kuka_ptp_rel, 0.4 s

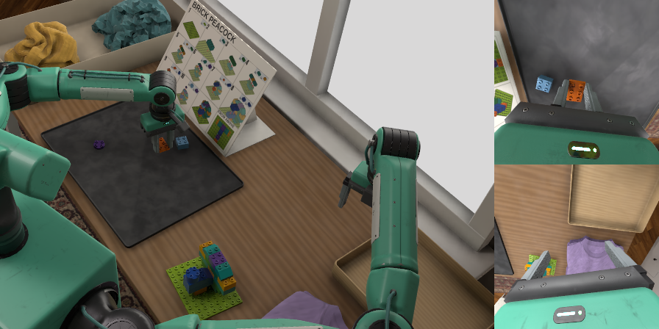R joints 104 57 -88 85 -83 105 -151, 623 -417 279, -1 0 -100, 0 -100 0, 110. L joints 80 36 -84 87 81 -89 -63, 658 193 61, 1 0 -100, -92 40 0, 31. Torso joints 528. Camera -204 -578 1225, 60 34 -73, 58 -81 10

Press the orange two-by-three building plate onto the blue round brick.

R: PTP_REL {A1 0.06, A2 -0.05, A3 0.01, A4 -0.07, A5 0.02, A6 0.07, A7 -0.02}
L: PTP_REL {A1 0.49, A2 -2.57, A3 0.92, A4 9.02, A5 0.11, A6 -2.70, A7 27.11}
L: GRIP(21.0)
